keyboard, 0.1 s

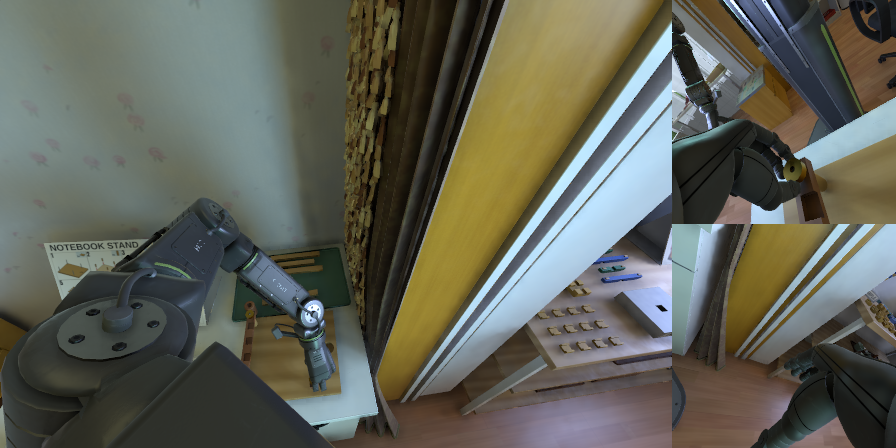R 312 863 -94, -3 100 -9, 31 10 94, 81, tips 13 -10 103, 18 89 104, 3 90 105, -11 90 102, -24 88 86. L -50 760 207, 0 100 0, -36 0 93, 12, tips 12 -26 104, 21 -55 105, 5 -46 103, -8 -35 49, -18 -34 44. Base. Head 35 45. Camera 1598, 0 70 71, 100 0 0

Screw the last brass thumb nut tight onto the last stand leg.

L> d3 s2 x12 thumb -1 2 1 index 0 -2 1 middle 0 -2 0
